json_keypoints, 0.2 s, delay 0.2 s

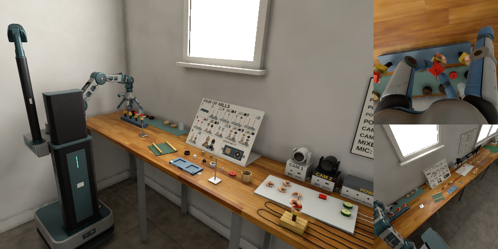R 74 -643 974, 0 0 -100, 57 -82 0, 28, tips 0 -23 157, 116 0 145, 0 24 156, -111 0 148. Base. Camera -1704 564 1558, 63 -70 -33, -74 -67 2
{"arm": {"points": [74.0, -643.6, 1093.8, 60.3, -623.8, 973.8, 87.3, -663.0, 973.7], "thumb": [0.0, -23.0, 156.9], "index": [116.3, 0.0, 144.9], "middle": [0.0, 23.6, 156.2], "ring": [-110.9, 0.0, 148.1]}, "base": [0.0, 0.0, 0.000]}

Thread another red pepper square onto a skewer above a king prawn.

{"arm": {"points": [73.9, -643.5, 1088.8, 60.8, -624.7, 968.8, 86.6, -662.2, 968.7], "thumb": [0.0, -22.4, 157.4], "index": [116.6, 0.0, 144.7], "middle": [0.0, 22.6, 156.2], "ring": [-111.0, 0.0, 148.0]}, "base": [0.1, 0.0, 0.000]}
